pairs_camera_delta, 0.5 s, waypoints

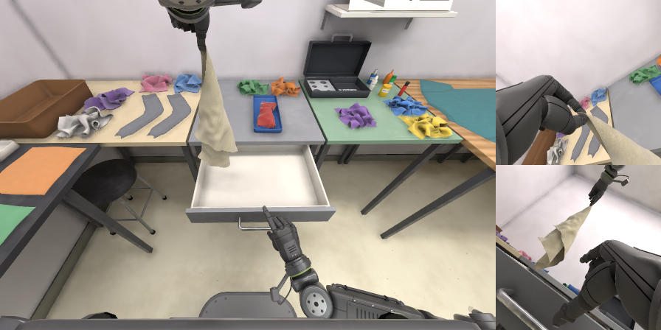R 56 164 505, -38 -34 86, -17 -89 -43, 60, tips 12 -11 103, 13 86 105, 5 36 63, -8 34 56, -18 33 50. L -94 -243 350, -11 27 96, 26 94 -24, 0, tips 12 -36 103, 14 -43 104, 5 -38 52, -9 -36 47, -18 -35 43. Base. Head 0 49. Camera 1269, 0 -66 -75

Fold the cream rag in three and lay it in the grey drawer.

R: position x=+0 y=+0 z=+0 rotation rx=+0.0 ry=+0.0 rz=-0.1 grip=+1 thumb thumb_x=+0 thumb_y=+0 thumb_z=+0 index index_x=+0 index_y=+2 index_z=-1 middle middle_x=+0 middle_y=+0 middle_z=+0 ring ring_x=+0 ring_y=+0 ring_z=+0 little little_x=+0 little_y=+0 little_z=+0 | L: position x=+29 y=+9 z=+21 rotation rx=-12.4 ry=-4.9 rz=-12.2 thumb thumb_x=+2 thumb_y=-9 thumb_z=-4 index index_x=+2 index_y=+9 index_z=-4 ring ring_x=+0 ring_y=+0 ring_z=+0 little little_x=+1 little_y=+1 little_z=+1 | base forward=+0 left=+0 turn_left=+0.0
